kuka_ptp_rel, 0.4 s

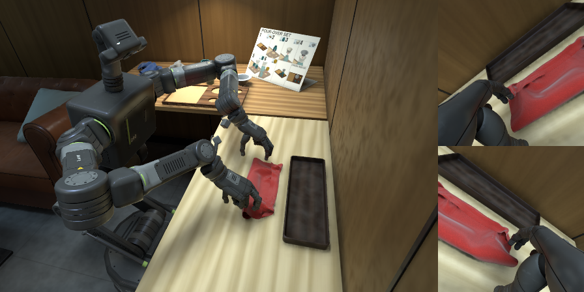R joints 118 46 -112 117 -120 63 -99, 530 -158 50, 1 6 -100, 100 1 1, 74, tips 15 2 124, 24 91 125, 6 91 125, -10 40 66, -22 39 59. L joints 105 37 -96 114 56 -76 84, 528 88 51, 0 -5 -100, -100 0 0, 75, tips 15 -2 125, 24 -92 125, 7 -91 126, -10 -40 66, -21 -39 60. Torso joints 175. Base. Camera 678 -723 696, -27 76 -59, 95 29 -7

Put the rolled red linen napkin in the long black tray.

R: PTP_REL {A1 -2.32, A2 -1.59, A3 -2.14, A4 -2.86, A5 -3.08, A6 -3.07, A7 1.27}
R: GRIP(57.0)
R: SET_thumb({thumb_x 0.1, thumb_y 5.8, thumb_z 0.0})
R: SET_index({index_x 0.0, index_y -7.2, index_z 0.0})
R: SET_middle({middle_x 0.0, middle_y -6.1, middle_z 0.0})
L: PTP_REL {A1 -2.95, A2 -0.48, A3 -1.22, A4 -1.60, A5 -3.53, A6 2.04, A7 0.49}
L: GRIP(60.7)
L: SET_thumb({thumb_x 0.1, thumb_y -5.0, thumb_z 0.0})
L: SET_index({index_x 0.0, index_y 6.2, index_z 0.0})
L: SET_middle({middle_x 0.0, middle_y 6.1, middle_z 0.0})
SET_torso({t1 -1.0})
